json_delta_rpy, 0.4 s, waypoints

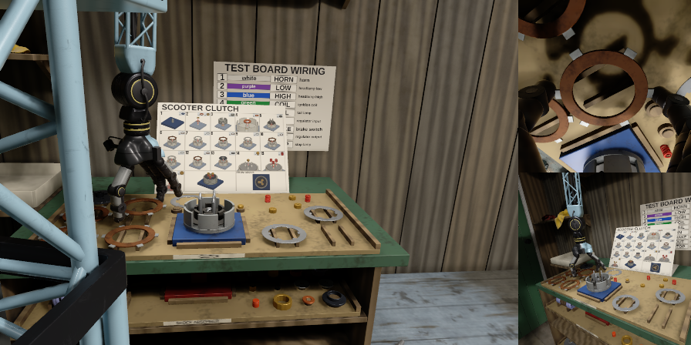R 555 118 55, 1 0 -100, 95 -30 1, 116, tips 0 -72 176, 30 113 166, 0 68 178, -30 108 169. Camera -281 -303 405, 95 15 -28, 16 -99 4

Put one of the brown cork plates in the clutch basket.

{"arm": {"position": {"x": -10.2, "y": -65.7, "z": 53.3}, "rotation": {"roll": 0.0, "pitch": -0.2, "yaw": -1.2}, "grip": 0.67, "thumb": {"thumb_x": 0.0, "thumb_y": 4.7, "thumb_z": 0.1}, "index": {"index_x": 0.0, "index_y": -7.0, "index_z": 4.0}, "middle": {"middle_x": 0.0, "middle_y": -6.1, "middle_z": 0.5}, "ring": {"ring_x": 0.0, "ring_y": -3.0, "ring_z": 2.0}}}
